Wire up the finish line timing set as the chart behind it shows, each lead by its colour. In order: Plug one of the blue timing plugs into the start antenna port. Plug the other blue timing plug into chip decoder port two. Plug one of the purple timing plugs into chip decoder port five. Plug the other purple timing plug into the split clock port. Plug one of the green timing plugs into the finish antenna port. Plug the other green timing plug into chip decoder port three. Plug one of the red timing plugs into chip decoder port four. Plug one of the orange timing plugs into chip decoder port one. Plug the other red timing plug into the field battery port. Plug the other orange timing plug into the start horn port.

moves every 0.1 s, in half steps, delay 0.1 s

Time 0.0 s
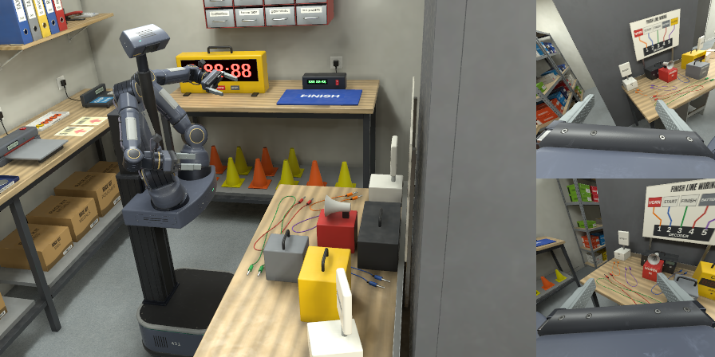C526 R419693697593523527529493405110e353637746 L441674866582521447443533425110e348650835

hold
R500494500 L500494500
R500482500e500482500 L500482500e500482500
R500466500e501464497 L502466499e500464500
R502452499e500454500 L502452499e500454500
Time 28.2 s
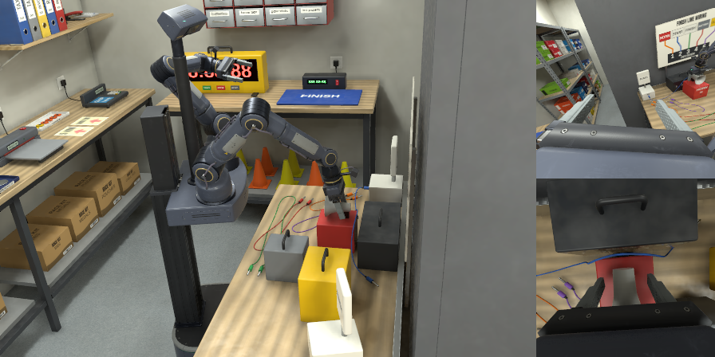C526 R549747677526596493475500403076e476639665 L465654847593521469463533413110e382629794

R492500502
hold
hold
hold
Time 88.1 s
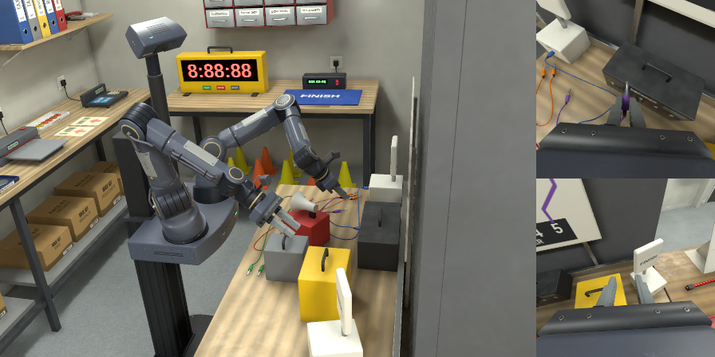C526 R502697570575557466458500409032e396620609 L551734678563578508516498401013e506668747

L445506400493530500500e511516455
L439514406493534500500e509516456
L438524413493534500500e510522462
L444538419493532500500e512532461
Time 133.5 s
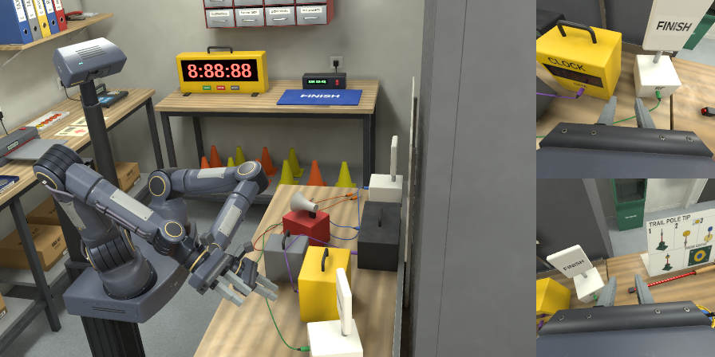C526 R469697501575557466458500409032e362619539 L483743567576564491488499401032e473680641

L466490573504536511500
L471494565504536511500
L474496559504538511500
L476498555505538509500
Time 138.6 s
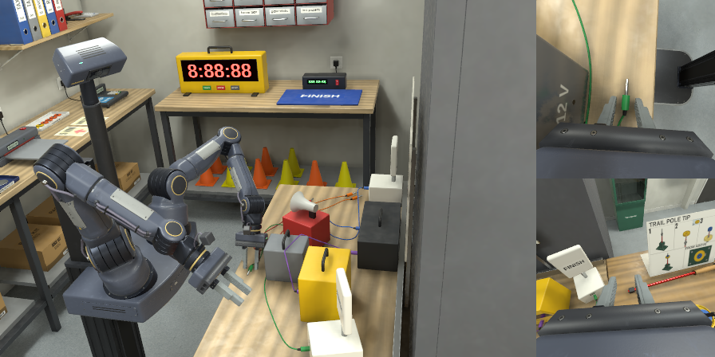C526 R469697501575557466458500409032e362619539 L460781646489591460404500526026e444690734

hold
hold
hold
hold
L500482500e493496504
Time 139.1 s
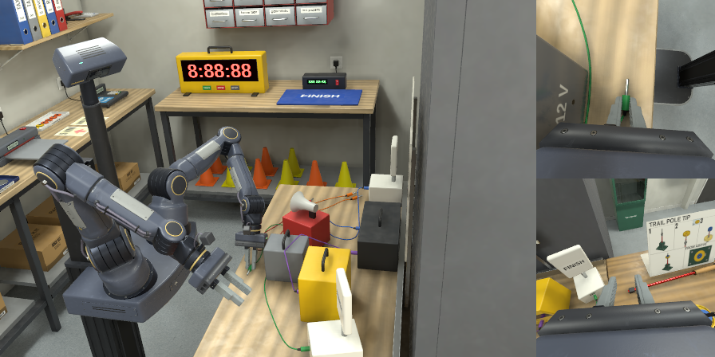C526 R469697501575557466458500409032e362620539 L460781646489591461404500526013e444690734

L500464500
L498450501500498500500
L501446502
L503444505499496498500
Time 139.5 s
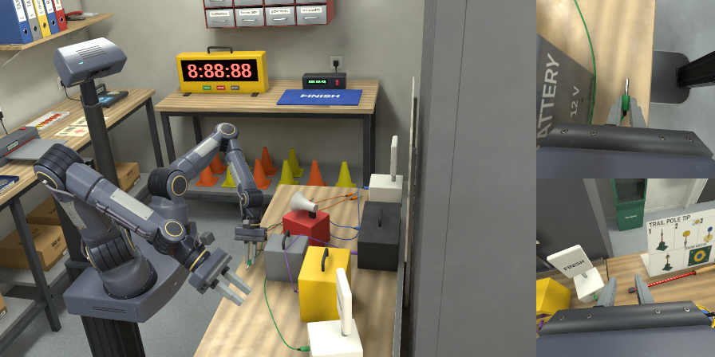C526 R469697501575557466458500409032e362620539 L461772647490591461403500525013e441683735

L508444509499494498500
L513436515500490496500
L518428519500486496500e454452513
L527416531499480494500
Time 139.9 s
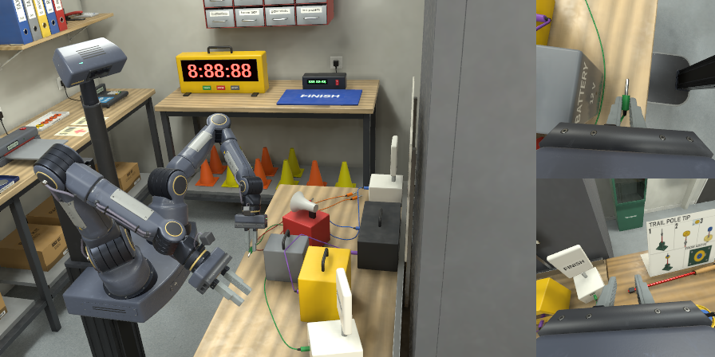C526 R469697501575557466458500409032e362619539 L464759650495591460402503518013e434673736

L535414540498474492500
L545426546498468489500
L550442547497466488500
L558456540499464487500
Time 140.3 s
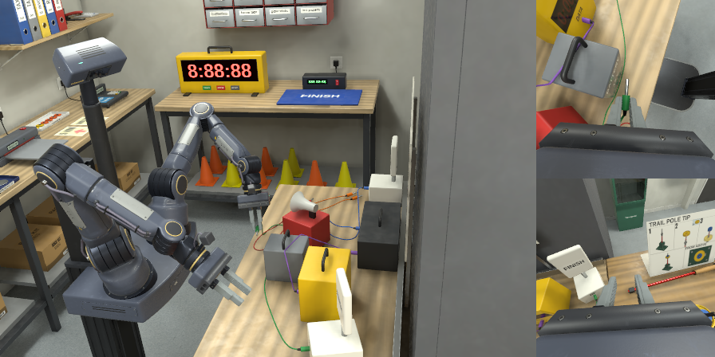C526 R469697501575557466458500409032e362619539 L473744659510591459401510497013e420662738

L561464529502462487500
L566464518502462487500
L570460506502462487500
L573458495504464486500
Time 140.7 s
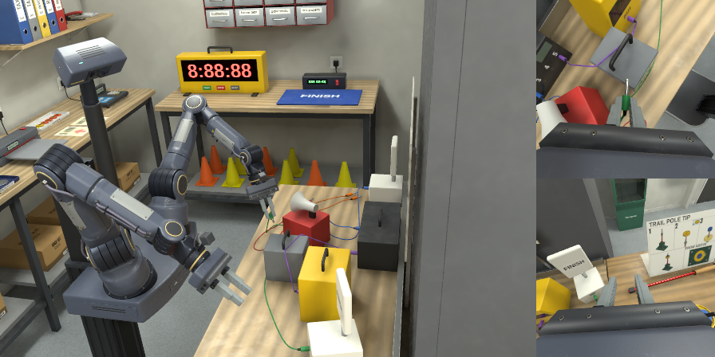C526 R469697501575557466458500409032e362619539 L487736663528590465406518471013e418653733

L576456491506462487500
L574456487506462487500
L574456487506462487500
L575458489506462487500
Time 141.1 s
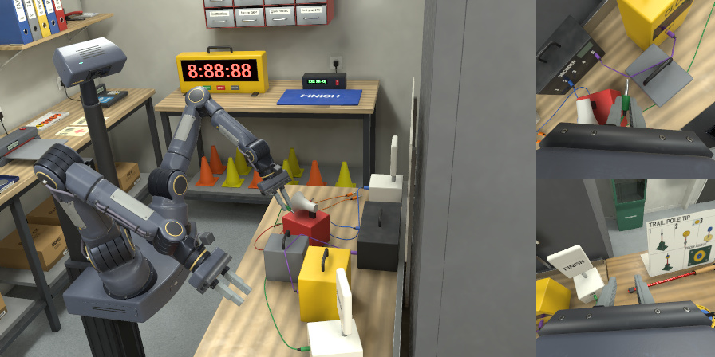C526 R469697501575557466458500409032e362619539 L503727660543588479419527448013e426643721

L572464493507464489500
L571480496507464489500
L572498500508462491500e566520466
L573516506508462491500e576534468
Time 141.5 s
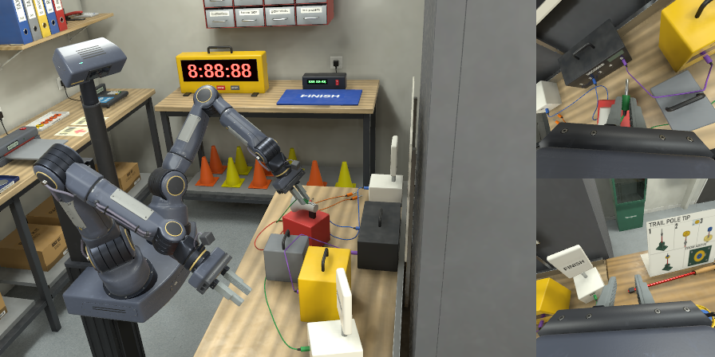C526 R468697501575557466458500409032e362620539 L518723659553585497438536430013e437643713

L571530510511462491500e578540464
L563542512511462491500
L550554515512462493500
L536574518510464494500
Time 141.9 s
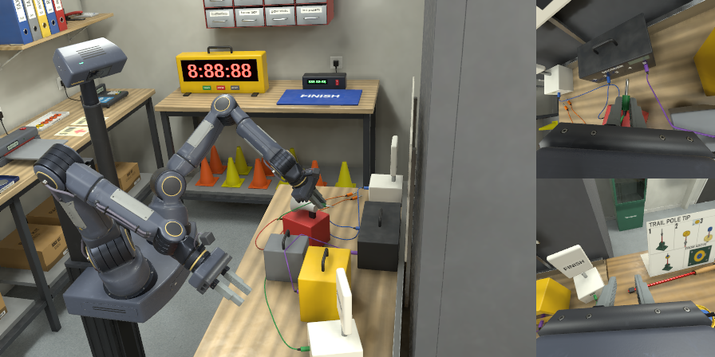C526 R469697501575557466458500409032e362620539 L532732662555581518461544419013e453651705

L524588518510468494500
L523590512508476498500
L523576503504486500500
L518558499502494499500e533552485
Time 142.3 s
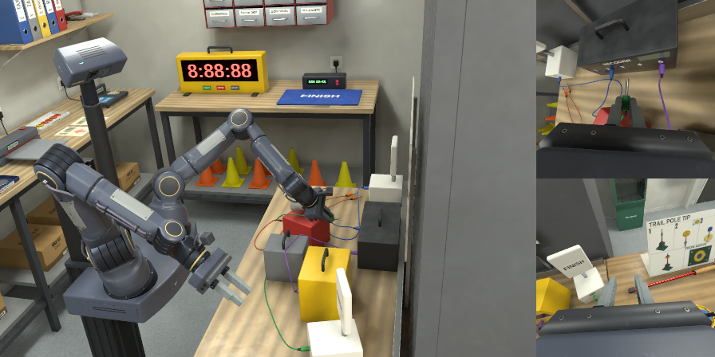C526 R469697501575557466458500409032e362619539 L538749664552579532477549416013e464663697

L514540496
L509520499
L502506499500500500500
hold
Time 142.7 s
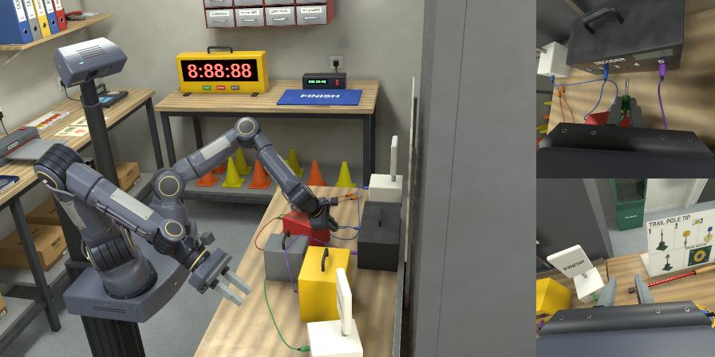C526 R469697501575557466458500409032e362619539 L541755663553579533478550416013e467668696

hold
L511500512
L523500524
L534504536501498502500
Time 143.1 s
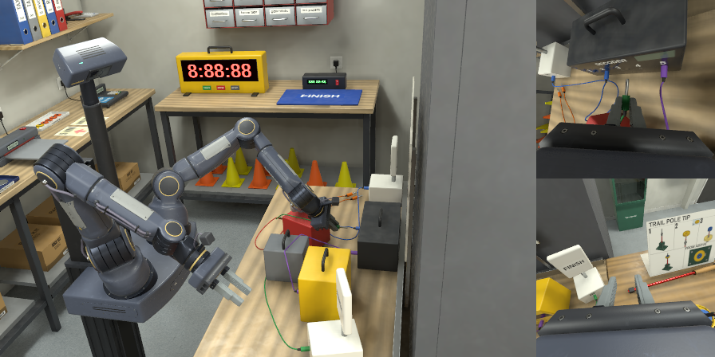C526 R469697501575557466458500409032e362619539 L543755666552579533478550416013e467669697

L543506542
L542514540501498502500
L536520539
L523532524
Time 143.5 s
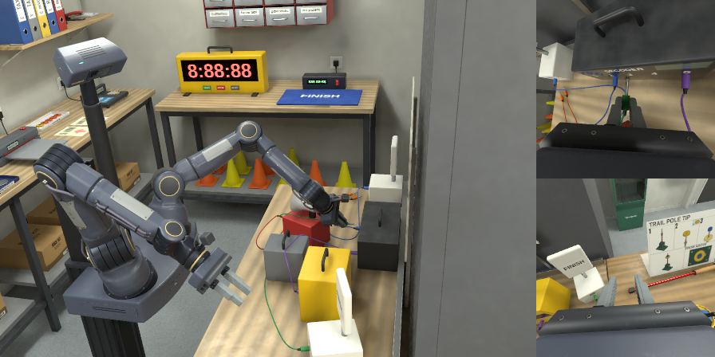C526 R469697501575557466458500409032e362619539 L552758674550579534478550416013e469674697

L511540512500500500500
L503550501
L500552500
L503544498
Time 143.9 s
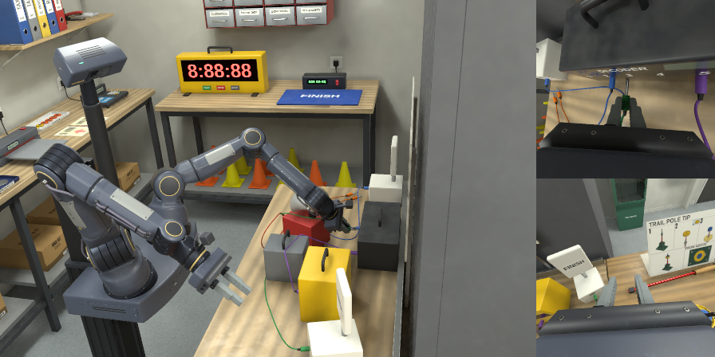C526 R469697501575557466458500409032e362619539 L553768675550580535478550416013e471680696

L508526498
L512512497
L512504497
L511498498
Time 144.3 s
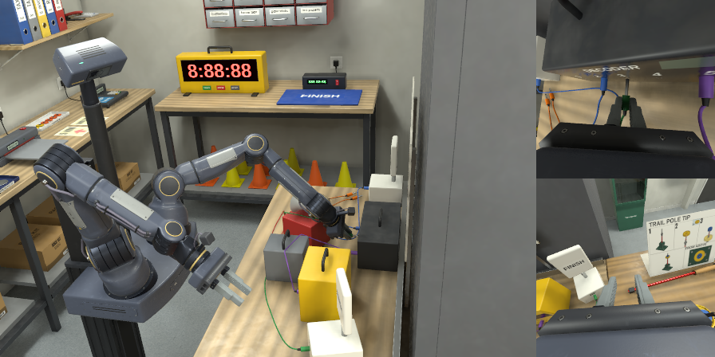C526 R469697501575557466458500409032e362619539 L555772675550580535478550416013e473684694

L508498498
L507496496499502498500
L503496498
hold
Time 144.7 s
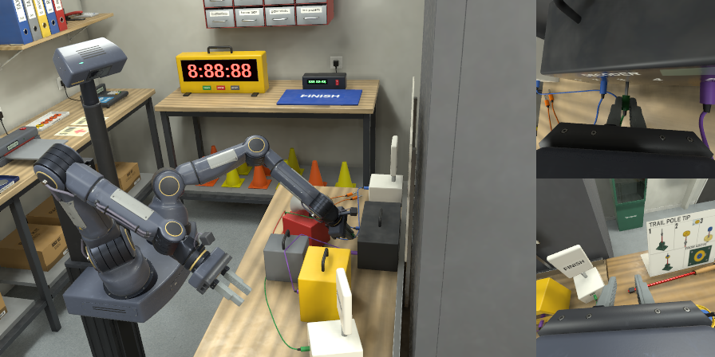C526 R469697501575557466458500409032e362619539 L557772674549580535478550416013e473685693

hold
hold
L505496497
L511496496
L518496494
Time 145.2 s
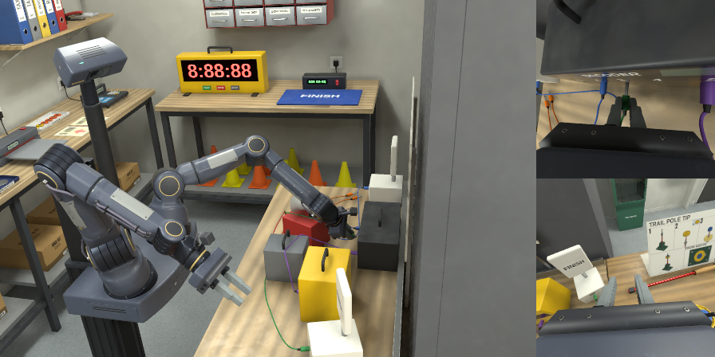C526 R469697501575557466458500409032e362619539 L557772674549580534478550416013e473685693

L519498493
L526498492
L526498492
L526498492
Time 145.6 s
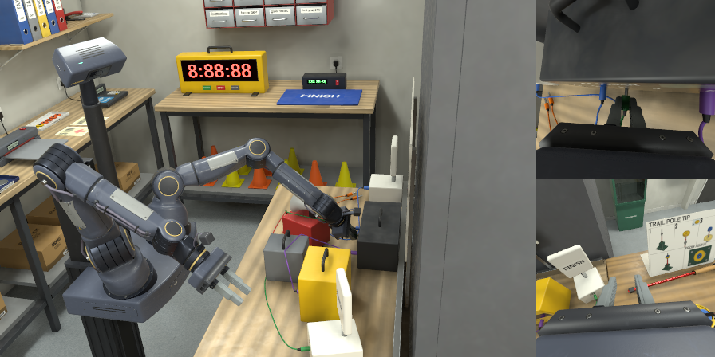C526 R468697501575557466458500409032e362619539 L560772674549580535478550416013e474687691

L526498492
L519498493
L513498495
hold
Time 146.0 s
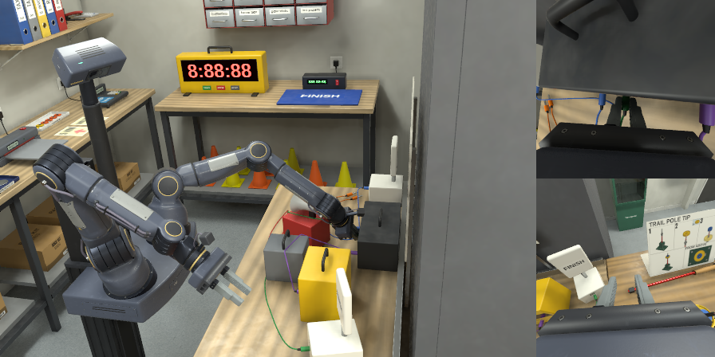C526 R469697501575557466458500409032e362620539 L562772673549580535478550416013e475689689

hold
hold
hold
L503496498
L497496499
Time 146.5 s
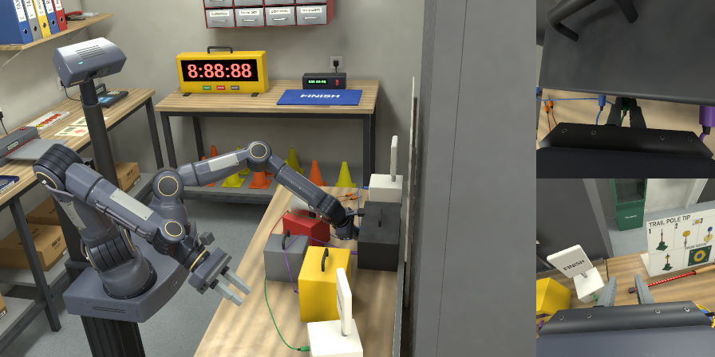C526 R469697501575557466458500409032e362620539 L562772673549580535478550416013e475689689

L496494500
L495494499
hold
hold
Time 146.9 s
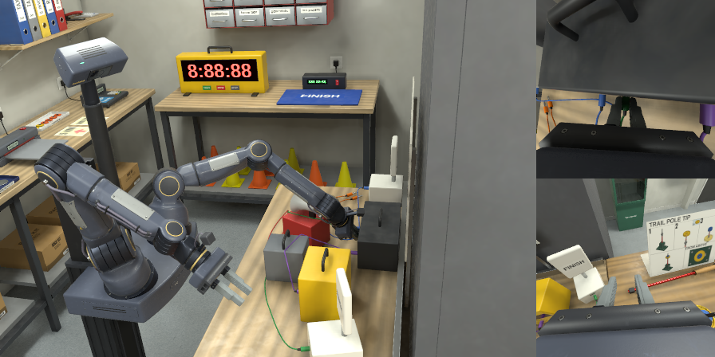C526 R469697501575557466458500409032e362619540 L562772673550580534478550416013e475688690

L496494498499500498510
L496494498499500498508
hold
hold
hold
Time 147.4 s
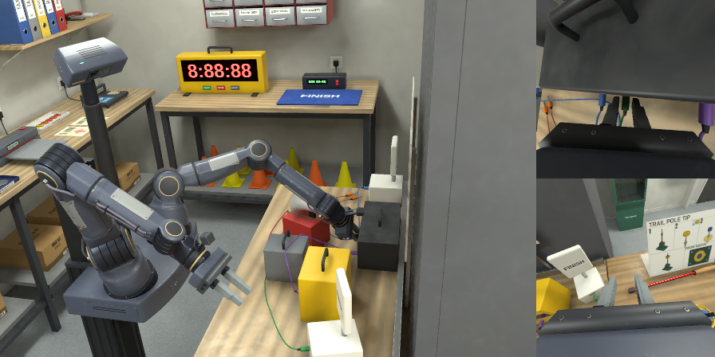C526 R468697501575557466458500409032e362619540 L562772673550580534478550416021e475687690

hold
L497500502
L492490498
L487480494
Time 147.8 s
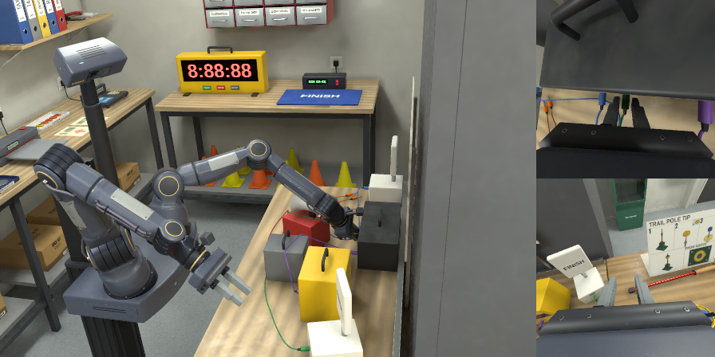C526 R469697501575557466458500409032e362619539 L562771673550580534478550416021e474687690

L482468489
L479460487
L476444486498496497500e488464511
L476430486494492494511
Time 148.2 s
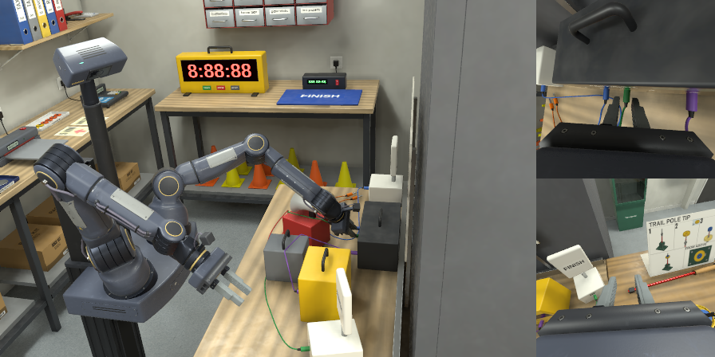C526 R469697501575557466458500409032e362619539 L558763670551579534479549416021e473680692

L486422496491486489500
L498418504488480484500
L509422511487478482500
L513424518488476479500
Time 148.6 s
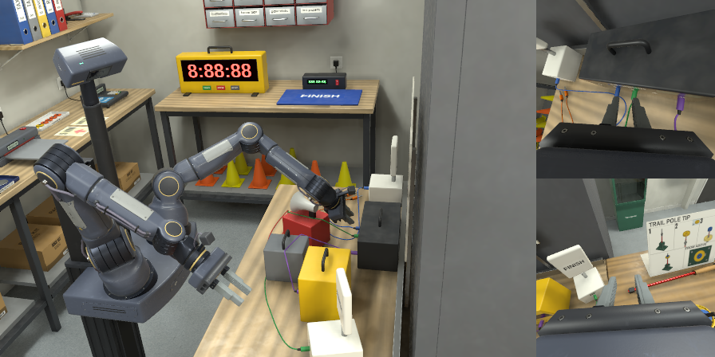C526 R469697501575557466458500409032e362620540 L557747670555576535495544410032e469671695

L516424528489472476500
L515428533490472475500
L512430541492472474500
L507434549492472474500
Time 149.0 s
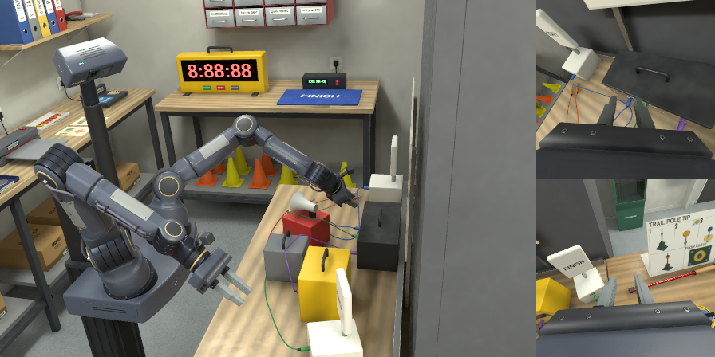C526 R469697501575557466458500409032e362620540 L560732677560569541521536409032e465664696

L499438563495470475500e482480517
L489442573498470476500e479480524
L476454586498472480500
L462464598497474483500
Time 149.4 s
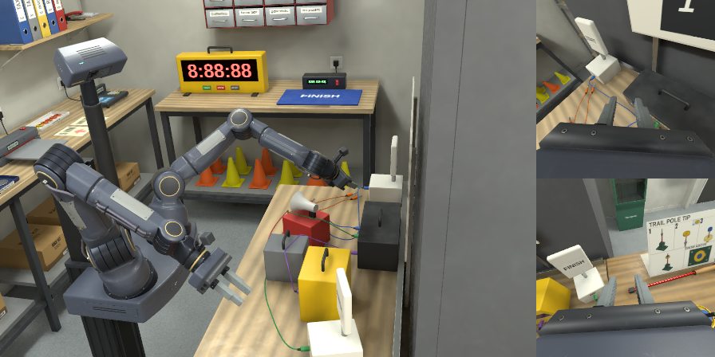C526 R469697501575557466458500409032e362619539 L560721689561561550542528414032e462660699

L447482604496474489500
L440498600494476494500
L433514592491476501500
L427528586488474503500
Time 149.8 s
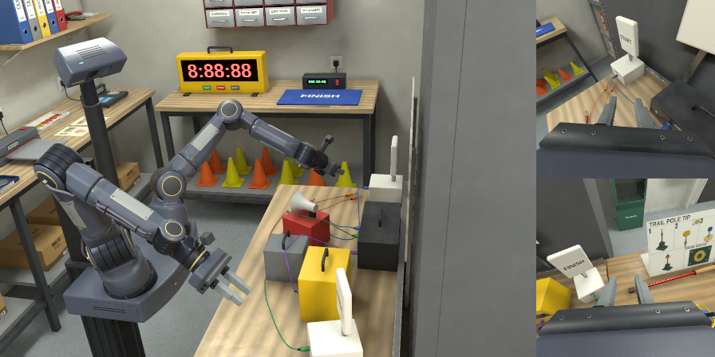C526 R469697501575557466458500409032e362619539 L547719713554560559561521423032e451653710

L424540576484472505500
L422552568481468507500
L427558554479468508500
L431562545479468508500e485516530
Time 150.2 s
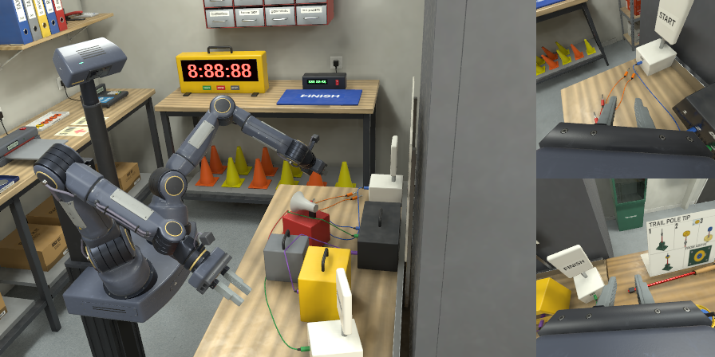C526 R469697501575557466458500409032e362619539 L531730727538570561576514436032e444652716

L437562534478470506500
L439564531477470504500
L442566524477470504500
L445570520477472504500
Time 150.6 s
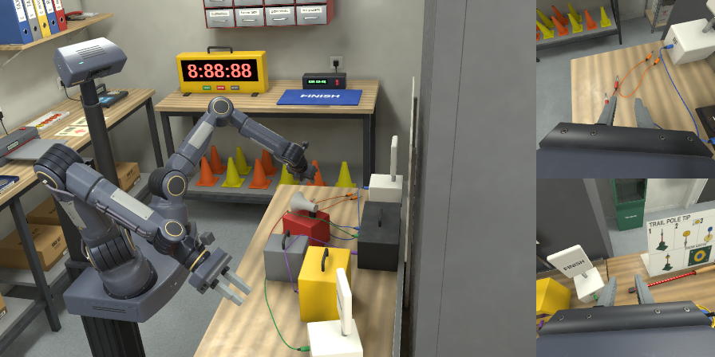C526 R469697501575557466458500409032e362619539 L519743734523580555587508452032e442656721

L447576519476472502500
L447578519475472501500
L453576515477474500500
L465570511481480499500e494540529
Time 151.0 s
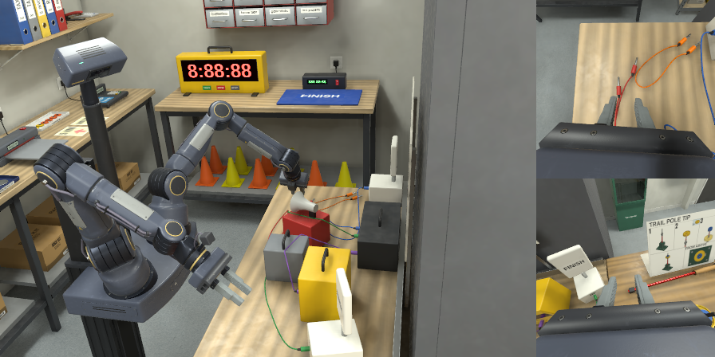C526 R469697501575557466458500409032e362619539 L509760738512589544595502470032e440662727

L480558509488488500500e499538522
L491538508495494499500e502524511
L495518503e501516506
Le499506503
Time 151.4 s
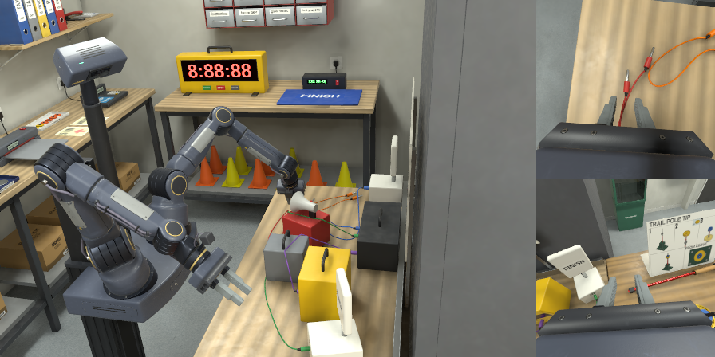C526 R469697501575557466458500409032e362620539 L506769739510591539597500476032e440668730

hold
hold
hold
hold
L503500517500500500495
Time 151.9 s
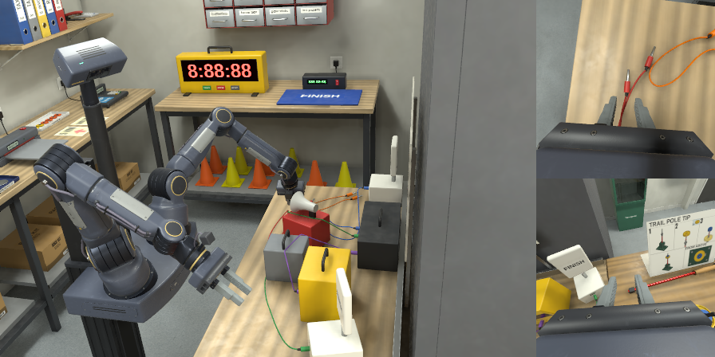C526 R469697501575557466458500409032e362620539 L506769739510591539597500476032e440668730

L509504536
L514514556
L516524564
L514536561
